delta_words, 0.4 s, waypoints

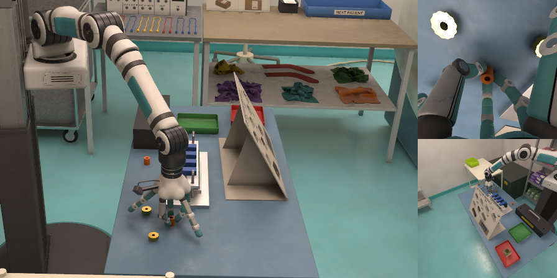R -68 962 1390, 0 100 1, 48 0 88, 17, tips 0 -16 147, 112 -36 130, 10 13 147, -10 13 147, -111 -36 131. Base. Camera 1802, 2 45 89, 100 -4 0

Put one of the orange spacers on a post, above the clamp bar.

R up 2 close 16t500505497i492502506m497495496r504496497l509502507 B500500500
